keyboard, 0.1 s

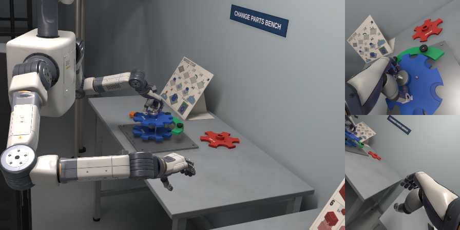R 71 674 1220, 33 86 38, 56 -50 65, 56, tips 15 11 125, 21 82 126, 4 82 125, -12 83 122, -27 85 109. L -30 762 2007, 0 100 -1, -72 0 -70, 30, tips 15 -16 107, 16 -78 108, 6 -45 62, -10 -43 56, -22 -42 51. Base. Camera 887, 3 35 94, 100 -8 0

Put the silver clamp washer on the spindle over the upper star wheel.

L> z3 thumb 2 -1 0 index 1 1 0 middle 0 -3 3 ring 0 -3 1 little 0 -1 2
